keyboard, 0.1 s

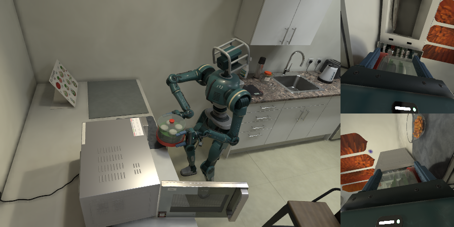R 66 1006 1279, -92 11 -39, 7 99 11, 88. L 161 1006 1080, -91 11 -41, -12 -99 0, 89. Base. Camera 2056, 7 59 81, 99 -11 0

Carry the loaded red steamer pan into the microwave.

R> x1 L> x1 B -6 7 1.8
